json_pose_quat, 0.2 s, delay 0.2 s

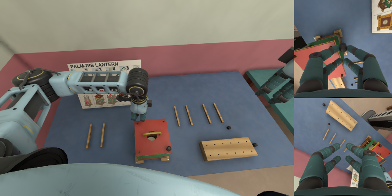R 383 -309 436, 0 0 -100, -76 64 0, 12, tips 19 -14 131, 19 14 132, -19 14 131, -19 -14 131. L 350 82 223, 0 1 -100, 100 -1 0, 15, tips 19 16 131, 19 -16 131, -19 -9 129, -19 9 129. Base. Camera 123 11 719, 54 10 -84, 17 -98 0
{"right": {"position": [0.383, -0.309, 0.436], "rotation": [0.000, -0.422, 0.907, -0.002], "gripper": 0.012, "thumb": [0.019, -0.014, 0.131], "index": [0.019, 0.014, 0.132], "middle": [-0.019, 0.014, 0.131], "ring": [-0.019, -0.014, 0.131]}, "left": {"position": [0.350, 0.082, 0.223], "rotation": [0.003, -0.710, -0.704, 0.000], "gripper": 0.015, "thumb": [0.019, 0.016, 0.131], "index": [0.019, -0.016, 0.131], "middle": [-0.019, -0.009, 0.129], "ring": [-0.019, 0.009, 0.129]}, "base": [0.000, 0.000, 0.000]}

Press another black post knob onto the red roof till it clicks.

{"right": {"rotation": [0.001, -0.422, 0.907, -0.001], "index": [0.019, 0.015, 0.132]}, "left": {"position": [0.357, -0.035, 0.228], "rotation": [0.000, -0.625, -0.780, -0.001], "gripper": 0.000, "thumb": [0.019, 0.013, 0.130], "index": [0.019, -0.010, 0.129]}}
